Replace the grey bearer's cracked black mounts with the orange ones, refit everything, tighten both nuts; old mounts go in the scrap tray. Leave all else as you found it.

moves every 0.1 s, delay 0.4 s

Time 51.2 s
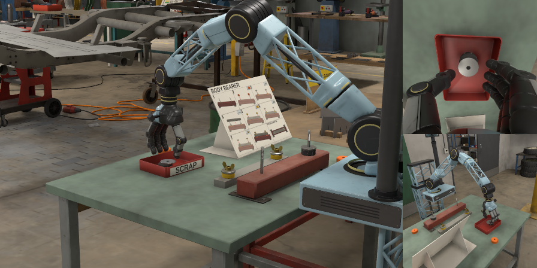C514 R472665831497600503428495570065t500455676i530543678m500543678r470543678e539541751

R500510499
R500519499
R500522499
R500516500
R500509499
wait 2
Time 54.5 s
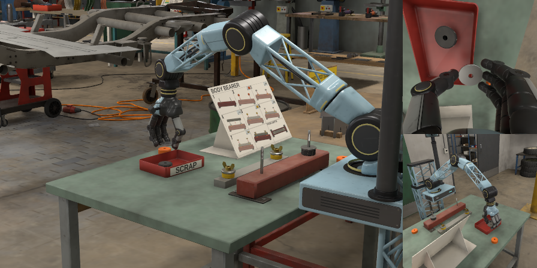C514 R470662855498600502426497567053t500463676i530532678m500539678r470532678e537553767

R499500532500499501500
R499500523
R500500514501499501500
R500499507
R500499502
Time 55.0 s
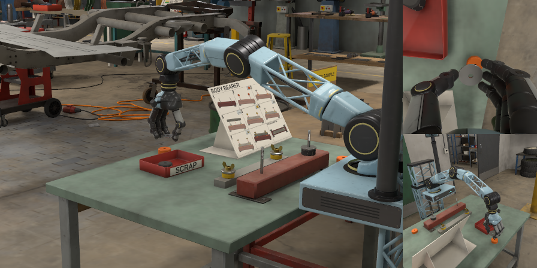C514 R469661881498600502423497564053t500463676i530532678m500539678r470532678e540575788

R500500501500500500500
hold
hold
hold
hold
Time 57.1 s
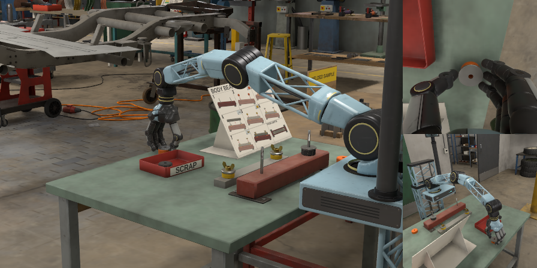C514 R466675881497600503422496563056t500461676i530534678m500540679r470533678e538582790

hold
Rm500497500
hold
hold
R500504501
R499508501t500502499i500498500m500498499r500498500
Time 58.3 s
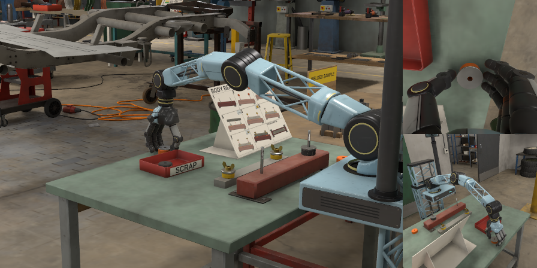C514 R466677881497600502422496563058t500458676i530539678m500539678r470540678e537584790

Rt500504498i500503499m500498498r500503499
Rt500505499m500497499
Rt500506499i500497499m500495499r500497499
Ri500498500r500498500
hold
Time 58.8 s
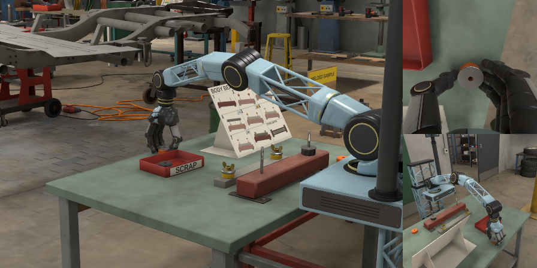C514 R466677881497600503422496563048t500463675i530533678m500535678r470534678e537584790

Rm500494499r500499500
R500498500i500499500r500499500
R500494500
R501487499m500493499
R505478494
R510472487e500465483
R518474478
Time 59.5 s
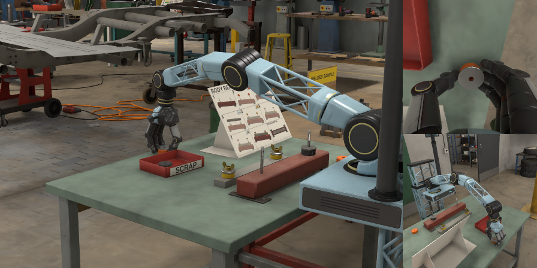C514 R466677881497600502422496563046t500466675i530531677m500535678r470531677e537584790

R524482471
R528486466
R531486463
R533485460
R534485459
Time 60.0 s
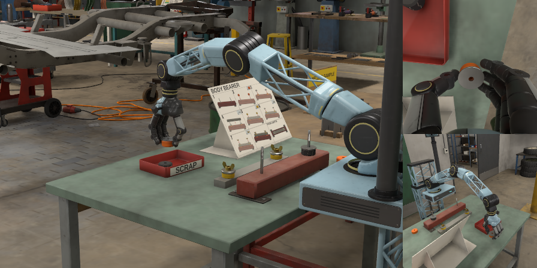C514 R471666875496600503422495563046t500466675i530530677m500535678r470530677e538570784

R534485459e517459467
R534486459
R533486459
R534486460
R534486460
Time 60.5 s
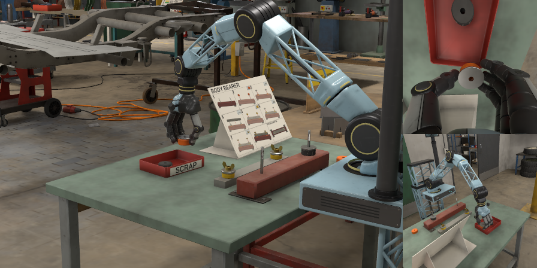C514 R488659855496600503422495563046t500466675i530530677m500535678r470530677e546542767

R534486460
R533485460
R533486460
R533486459e529475471
R533486460
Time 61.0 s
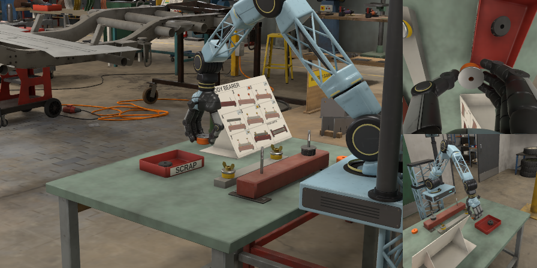C514 R507652833496600503422495563046t500466675i530530677m500535678r470530677e559522750

R533486460
R534486460
R534486459
R533486460
R533486461
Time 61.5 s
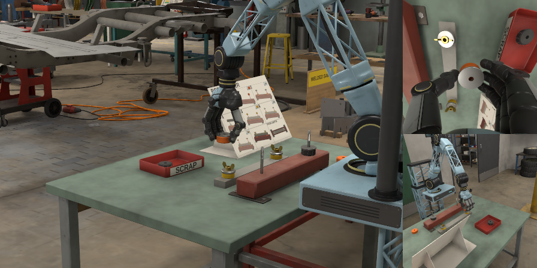C514 R525645812496600503422495563046t500466675i530530677m500535678r470530677e577507735

R533486461
R531486463
R527488467
R523490472
R519493477
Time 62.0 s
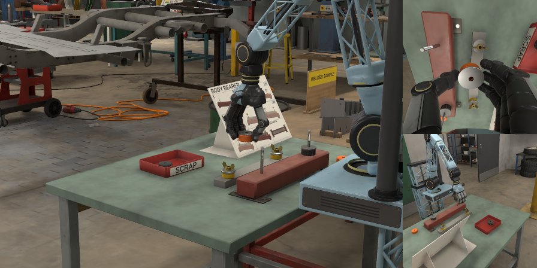C514 R543639791496600503422495563046t500466675i530530677m500535678r470530677e602497723

R514498483
R508504490
R503506496
hold
hold
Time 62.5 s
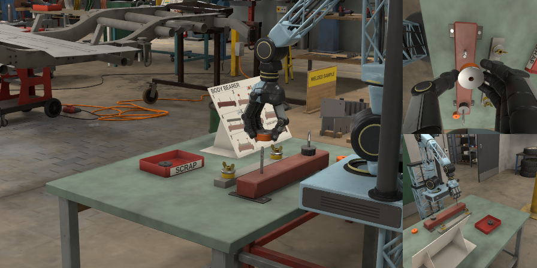C514 R556634775496600503422495563046t500465675i530530677m500535678r470530677e628494716

R500499500500500499500
hold
hold
hold
R496500494
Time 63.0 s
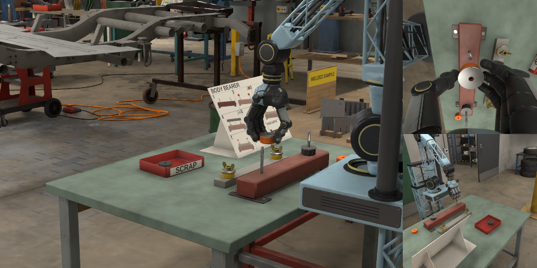C514 R558636774497600502422496563046t500466675i530530677m500535678r470530677e630494716

R492500488
R489500485
R489500485
R493502490
R497503496
R499504499
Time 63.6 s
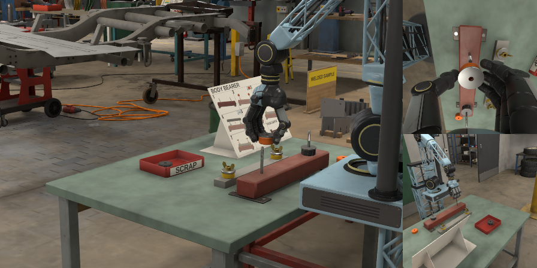C514 R556636771497600503422496563046t500466675i530530677m500535678r470530677e630494715

R500506500
R501507500
R500506500
R500503500i500499500r500499500
hold
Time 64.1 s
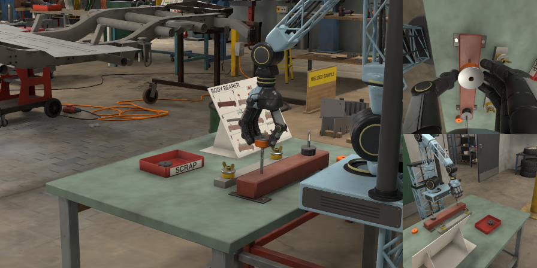C514 R553637767497600503422496563046t500466675i530530677m500535678r470530677e628494715

Rm500492499
Rt500505500
R500501500
R500507500
R500514500
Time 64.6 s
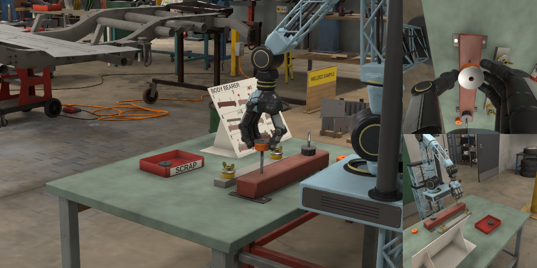C514 R553640767497600503422496563046t500466675i530530677m500535678r470530677e626494716

R500518500
R501521500
R501529500
R500535500i500499500m500493499r500499500
R500531500t500501500m500498500
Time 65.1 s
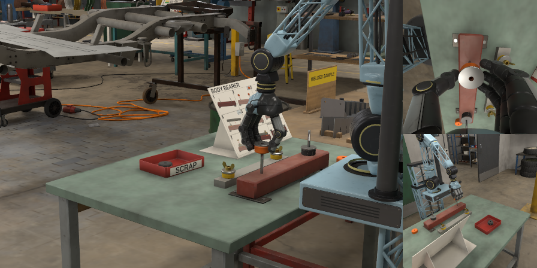C514 R553643767497600502422496563046t500466676i530529677m500535678r470530677e623494716

R501522500t500499500i500501500m500501500r500501500
R501510500
R500503500t500499500i500502500r500502500
Rt500498500i500502500m500501500r500502500
Rt500496500i500504500m500503500r500504500
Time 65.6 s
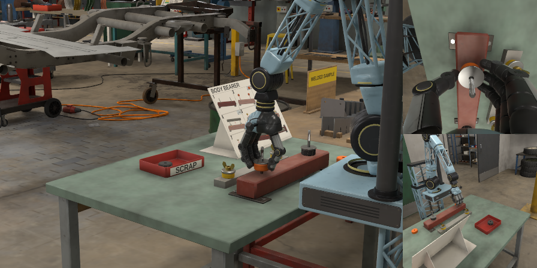C514 R553658767498600502422497563047t500466676i530529677m500536679r470529677e606496720

Rt500493499i500508500m500506499r500508500
Rt500491500i500511501m500509500r500511501
Ri500509501m500506500r500509501
Ri500506501m500502500
Ri500503500r500503500
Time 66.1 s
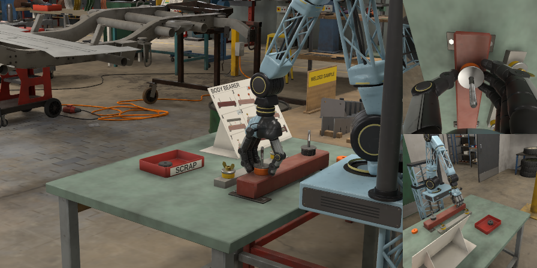C514 R553661767497600502422496563051t500463676i530531677m500538679r470532677e603497721

hold
R500499500
R500487500
R501474500t500499500i500501500r500501500
R505473505
R510481512
